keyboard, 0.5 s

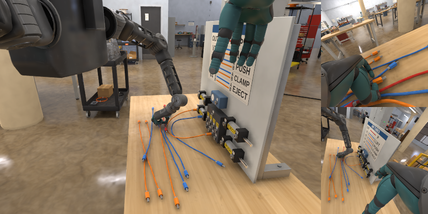R 123 62 367, -15 98 11, 60 0 80, 96, tips 15 -12 123, 21 106 124, 4 106 125, -13 107 122. L -2 568 1087, -2 96 27, 100 0 5, 9, tips 17 -30 106, 18 -64 108, 6 -43 74, -10 -40 66. Base. Camera 575, 0 38 92, 100 0 0

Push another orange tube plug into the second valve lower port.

L> f8
